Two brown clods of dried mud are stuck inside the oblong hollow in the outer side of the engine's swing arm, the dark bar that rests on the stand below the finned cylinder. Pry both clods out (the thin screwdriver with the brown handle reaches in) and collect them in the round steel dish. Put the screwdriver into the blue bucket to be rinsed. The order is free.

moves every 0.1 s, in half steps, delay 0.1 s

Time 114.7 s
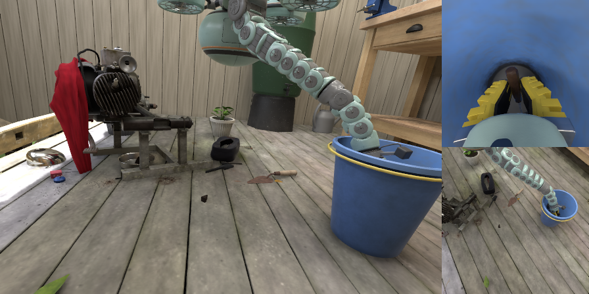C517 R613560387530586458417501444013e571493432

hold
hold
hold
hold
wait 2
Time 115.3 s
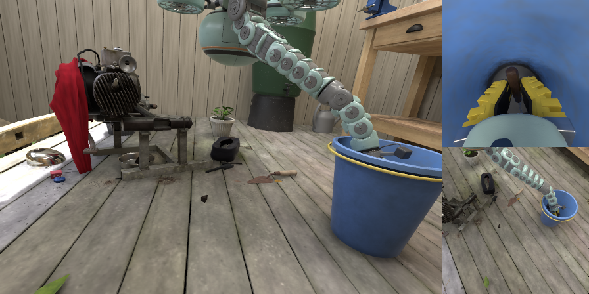C517 R613560387530586458418501443013e571493432

hold
hold
hold
hold
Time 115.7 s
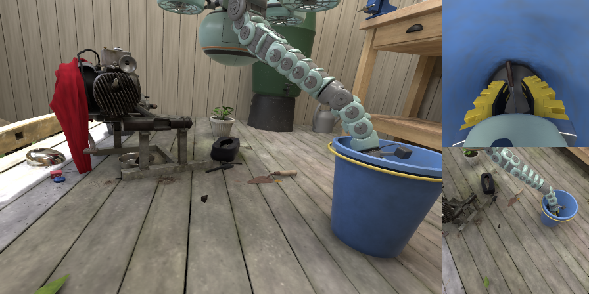C517 R613560387530586458418501443022e571493432

hold
hold
R502500501
hold
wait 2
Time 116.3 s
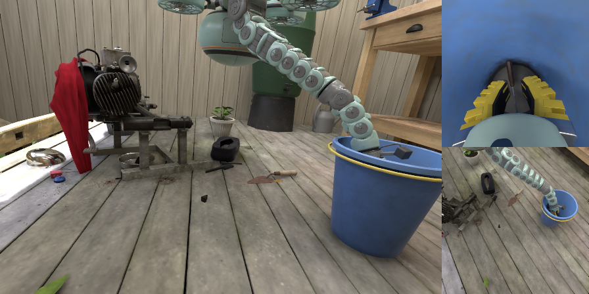C517 R614560388530586458418501443022e572492432

hold
R511482493498498499520
R523464487495496496500
R537438478489494494500
R536426474485494493500
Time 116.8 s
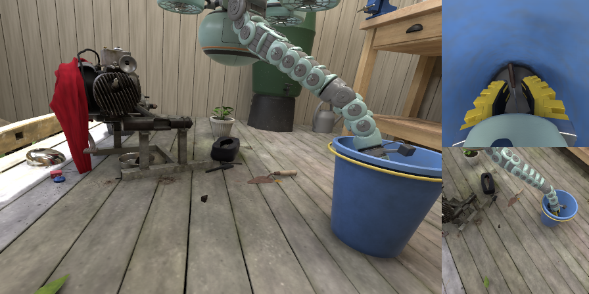C517 R615557387531585457418501442022e572490431

R522416472485494495500
R507414473484496497500
R490406472481496500500
R478400470480498504500
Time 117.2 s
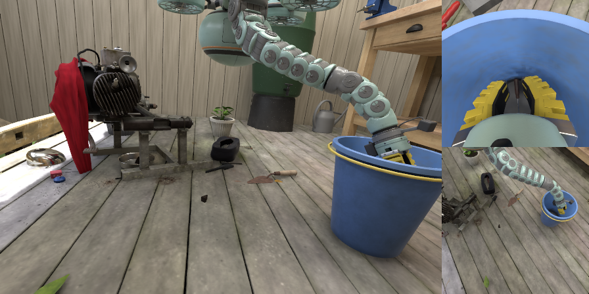C517 R620541381536579450420498439028e570487431

R460400461480498508500
R443412456480496515500
R422432451482494522500e483490507
R404456451487492527500
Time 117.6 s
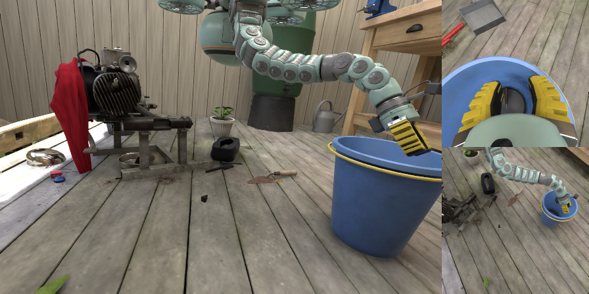C517 R613521374533573440422486439043e566484434

R395480455491490533500
R389498459494488536500
R391512468498484537500
R395520480503482537500
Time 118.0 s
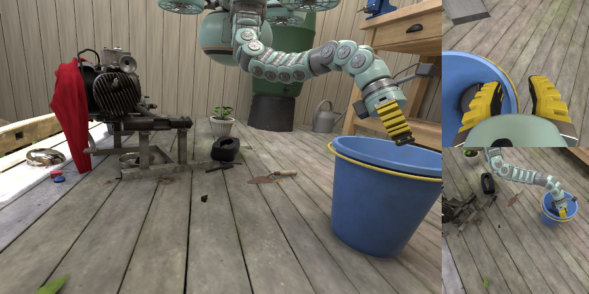C517 R593515365522574436430466437043e560483434

R406530498507478536500
R411536508510478535500
R420542520513476532500
R427546529515476530500
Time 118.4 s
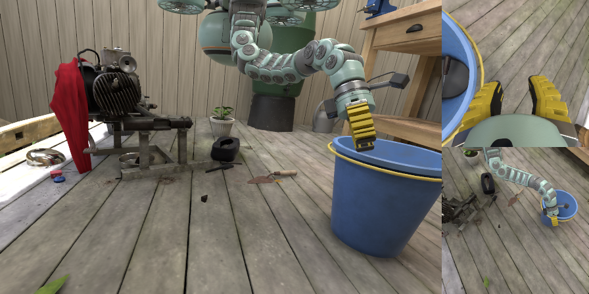C517 R573520363511580441449453427043e555484433

R433548537518474529500
R435548537518474529500
R436550540520474530500
R437550538518474529500
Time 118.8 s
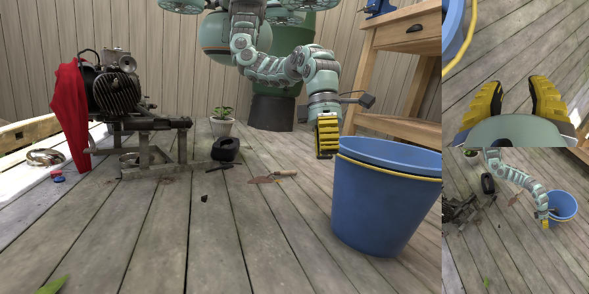C517 R558529369504587451472454416043e552487436

R434550539518476527500
R436550542520476528500
R435550544521474526500
R432550545520472523500
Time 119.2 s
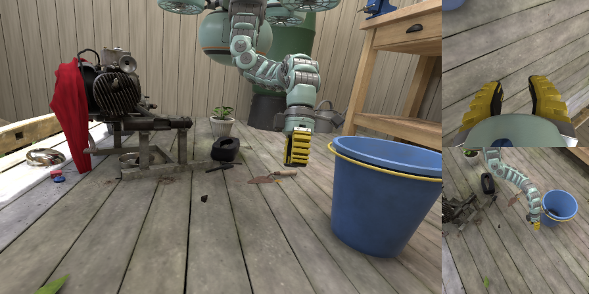C517 R545539377494593463495462407043e550492438

R429552548520472521500
R429554554521470520500e479538520
R430554559522470516500e474540521
R428556565523470512500
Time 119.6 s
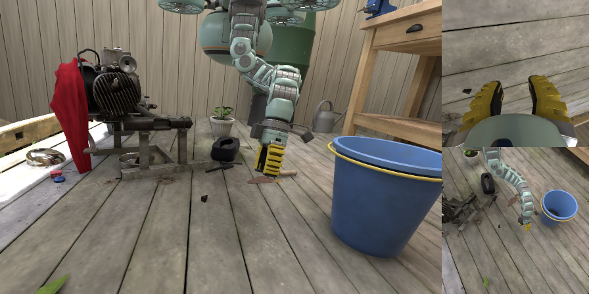C517 R532549386486595474519477405043e546498441

R427558568525470508500
R429558569525468506500
R430556570524468504500
R433554568525468502500
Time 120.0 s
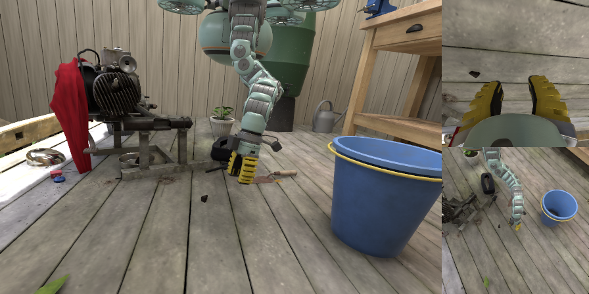C517 R517561399483598486540494409043e540505445

R438552566522468499500
R443550563520468498500
R450550561519470494500
R457548559516470491500
